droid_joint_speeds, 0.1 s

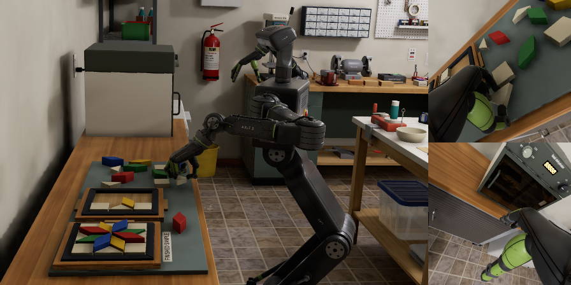R joints 138 91 -76 131 -65 104 -147, 247 -321 261, -1 0 -100, 97 26 -1, 96, tips 15 -12 123, 21 106 124, 4 106 125, -13 107 122, -28 104 102. L joints 93 133 -91 131 74 -58 25, 228 525 39, -1 0 -100, -92 -40 0, 16, tips 17 -25 106, 17 -69 108, 6 -43 66, -10 -41 60, -22 -40 54. Torso joints 419. Base. Camera -382 2107 615, 29 -92 -25, -95 -31 4

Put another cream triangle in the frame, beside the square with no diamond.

[0.00, -0.01, 0.00, -0.01, 0.00, 0.00, 0.00, 0.00, 0.000, 0.000, 0.000, 0.000, 0.000, 0.000, 0.000, 0.000, 0.000, 0.000, 0.000, 0.000, 0.000, 0.000, 0.000, 0.07, -0.53, 0.16, -0.82, 0.25, -0.15, -0.38, 0.86, 0.000, 0.000, 0.000, 0.000, 0.000, 0.000, 0.000, 0.000, 0.000, 0.000, 0.000, 0.000, 0.000, 0.000, 0.000, -0.002, 0.000, 0.000, 0.00]
